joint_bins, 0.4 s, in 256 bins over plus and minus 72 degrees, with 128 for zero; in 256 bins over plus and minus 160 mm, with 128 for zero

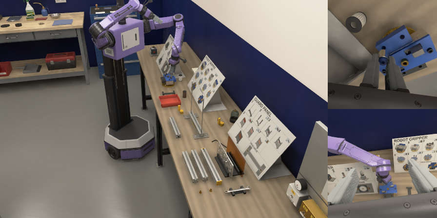R joints 130 39 101 116 86 69 18, 389 48 560, 47 67 -57, 82 -57 0, 94. L joints 105 45 56 110 79 82 39, 420 177 104, -19 -1 -98, 8 -100 0, 17. Torso joints 815. Base. Camera 1741 -1558 1138, -53 65 -54, 78 63 -2

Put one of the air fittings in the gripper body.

128 128 128 128 128 128 128 255 127 128 128 127 128 127 128 0 128 128 128 128
